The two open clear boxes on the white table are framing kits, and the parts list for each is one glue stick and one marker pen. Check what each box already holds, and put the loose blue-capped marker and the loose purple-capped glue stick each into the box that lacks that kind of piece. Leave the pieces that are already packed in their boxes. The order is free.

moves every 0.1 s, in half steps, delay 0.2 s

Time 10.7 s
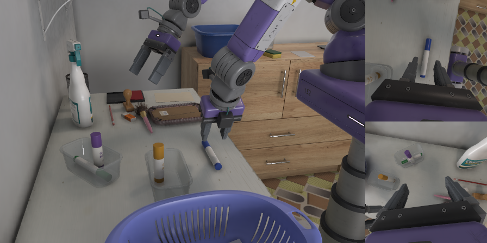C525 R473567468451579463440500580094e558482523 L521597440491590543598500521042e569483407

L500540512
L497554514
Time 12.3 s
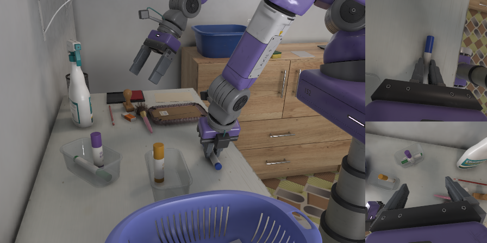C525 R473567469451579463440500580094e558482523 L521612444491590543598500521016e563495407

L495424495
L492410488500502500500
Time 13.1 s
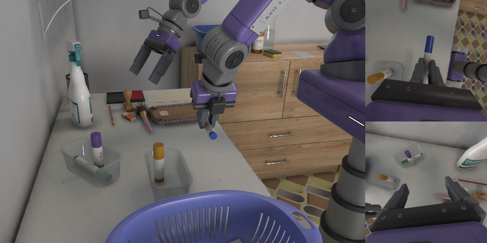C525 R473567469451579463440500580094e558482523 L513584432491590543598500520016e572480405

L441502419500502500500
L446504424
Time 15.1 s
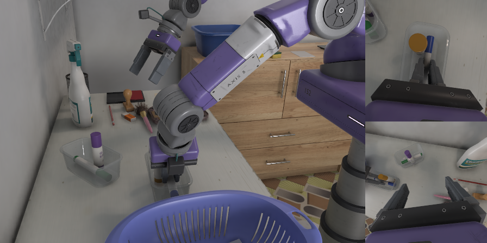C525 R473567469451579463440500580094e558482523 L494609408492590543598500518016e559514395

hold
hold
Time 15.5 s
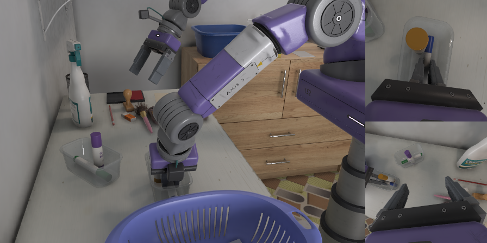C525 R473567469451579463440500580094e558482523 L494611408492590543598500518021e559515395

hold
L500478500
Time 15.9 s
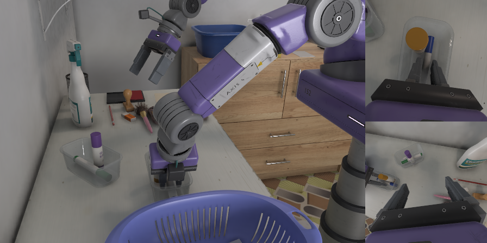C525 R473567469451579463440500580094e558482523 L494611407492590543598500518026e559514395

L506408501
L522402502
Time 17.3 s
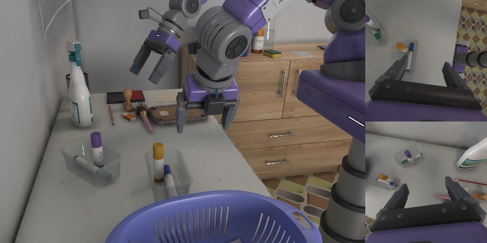C525 R473567469451579463440500580094e558482523 L511575409492590543598500518093e575477395

hold
hold
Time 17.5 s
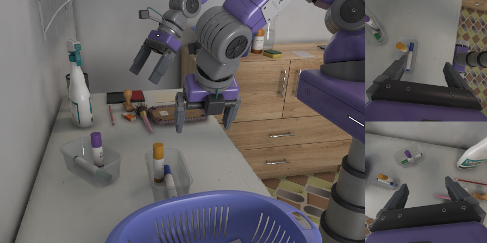C525 R473567469451579463440500580094e558482523 L511575408492590543598500518093e575477395

hold
hold
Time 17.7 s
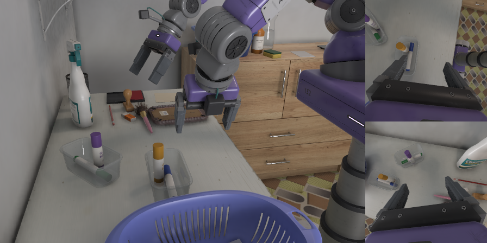C525 R473567469451579463440500580094e558482523 L511575408492590543598500518093e575477395

hold
hold
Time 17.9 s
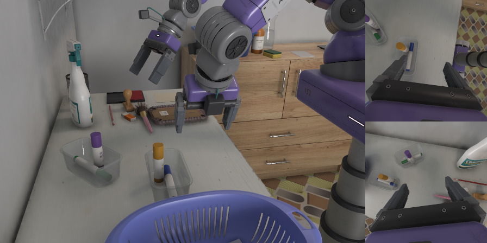C525 R473567469451579463440500580094e558482523 L511575408492590543598500518093e575477395

hold
hold
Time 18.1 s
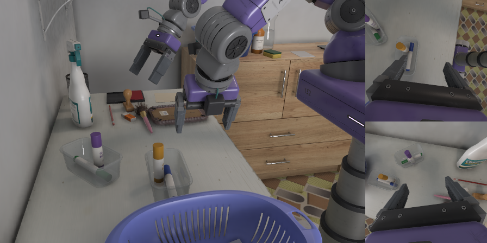C525 R473567469451579463440500580094e558482523 L511575408492590543598500518093e575477395

done
